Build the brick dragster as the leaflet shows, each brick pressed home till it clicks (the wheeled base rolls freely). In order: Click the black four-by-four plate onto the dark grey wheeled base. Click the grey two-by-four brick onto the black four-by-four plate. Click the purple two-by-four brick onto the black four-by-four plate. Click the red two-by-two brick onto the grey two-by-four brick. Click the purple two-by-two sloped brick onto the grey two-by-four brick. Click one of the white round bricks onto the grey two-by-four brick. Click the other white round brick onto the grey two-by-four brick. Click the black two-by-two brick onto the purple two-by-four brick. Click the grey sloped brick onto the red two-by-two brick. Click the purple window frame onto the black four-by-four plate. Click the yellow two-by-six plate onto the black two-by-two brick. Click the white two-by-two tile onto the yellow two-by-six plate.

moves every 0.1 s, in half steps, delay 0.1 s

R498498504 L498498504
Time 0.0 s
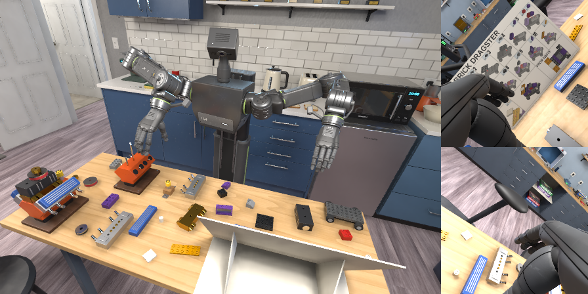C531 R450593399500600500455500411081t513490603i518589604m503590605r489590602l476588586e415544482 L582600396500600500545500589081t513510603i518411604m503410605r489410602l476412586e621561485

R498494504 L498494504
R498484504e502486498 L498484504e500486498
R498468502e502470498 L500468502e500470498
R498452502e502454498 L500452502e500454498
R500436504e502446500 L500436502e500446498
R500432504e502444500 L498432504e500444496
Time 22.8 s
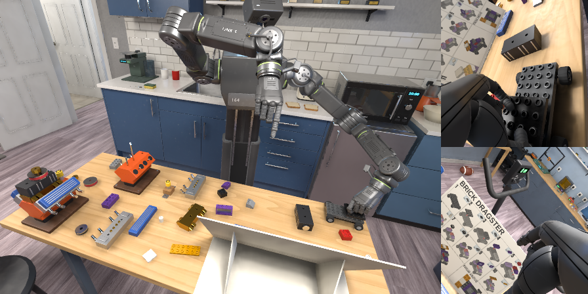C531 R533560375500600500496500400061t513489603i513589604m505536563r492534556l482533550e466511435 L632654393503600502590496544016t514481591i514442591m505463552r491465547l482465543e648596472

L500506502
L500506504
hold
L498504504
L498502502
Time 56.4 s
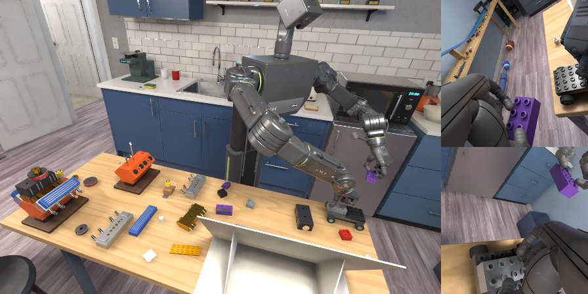C531 R616649398495600501589504545022t513516590i514563591m505537559r492533551l482533547e534568380 L650631413499600502473498596017t514481591i514441592m505462553r491464547l482465543e673597505

R428462479502462498500m500500503r500500502l500500502 L432574401502476500500e453548377
R406462471502448498500r500500502 L434572403502478500500e441548388
R387462464502438498500l500500501 L441566414500480500500e437546405
R379460463502430498500m500500501r500500502l500500502 L451558430500482498500
R375460461504428498500 L464546451500486498500
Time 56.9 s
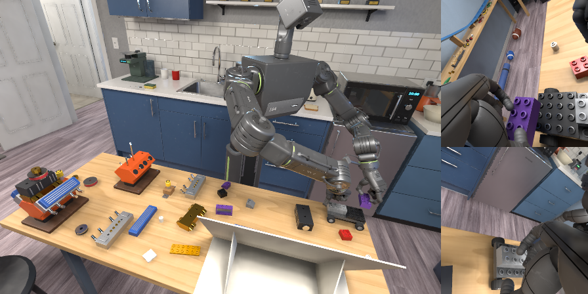C531 R600642392497600500571503571022t513515590i514563591m505537562r492533554l482533549e519568378 L639645395498600503459496591017t514481591i514441592m505462553r491464547l482465543e663606484

R373460462504426498500 L475534468
R371460462504426498500r500501501e436482501 L487522483
R373462462502426498500e440476503
R381464465502430498500e456460499
R393466468502438498500e468452498
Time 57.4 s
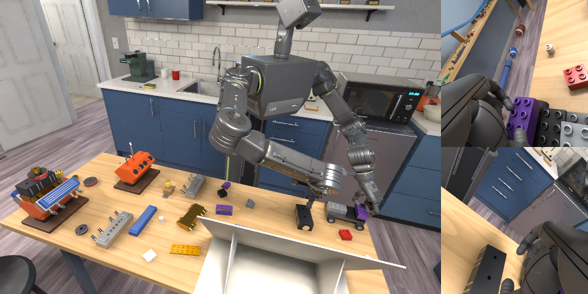C531 R576634384500600500530500595022t513515590i514563591m505537562r492534555l482533550e505565378 L636649391499600503456496590017t514481591i514441592m505462553r491464547l482465543e658608479

R414472472502448500500e478452500
R432478479500460500500e488456499
R457486487e498470498
hold
R490496499500494502500
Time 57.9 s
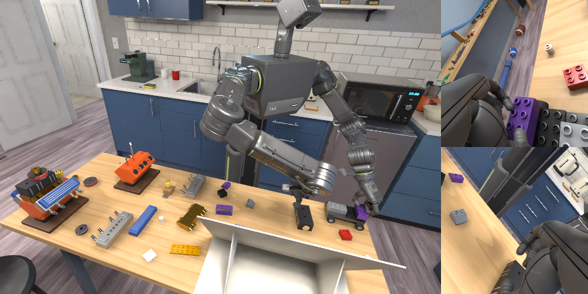C531 R563631380501600500505500600022t513515590i514563591m505537562r492534555l482533550e501557378 L636649391499600503456496590017t514481591i514441592m505462553r491464547l482465543e658608479

hold
hold
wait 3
R500500504 L502498504
hold
R502500506
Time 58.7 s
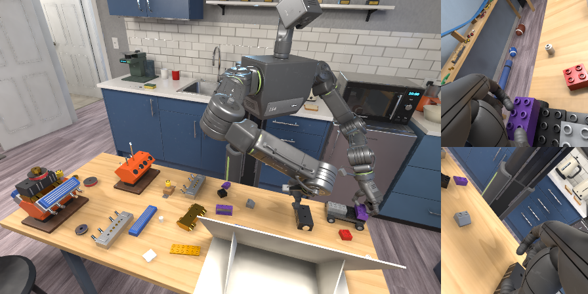C531 R563630380500600500504500600022t513515590i514563591m505537562r492534555l482533550e502557378 L636649391499600503456497590017t514481591i514441592m505462553r491464547l482465543e659608480

hold
hold
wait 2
L502502506496498502500
L505504510492496505500
L505506510
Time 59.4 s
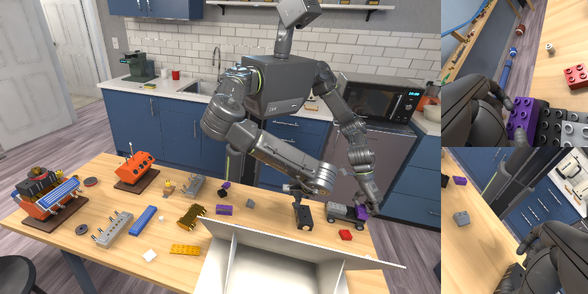C531 R563631380500600500504500600022t513515590i514563591m505537562r492534555l482533550e502557378 L636649391498600503456497590017t514481591i514441592m505462553r491464547l482465543e659608481

L505506508494498502500
L502506504
hold
hold
L498502500
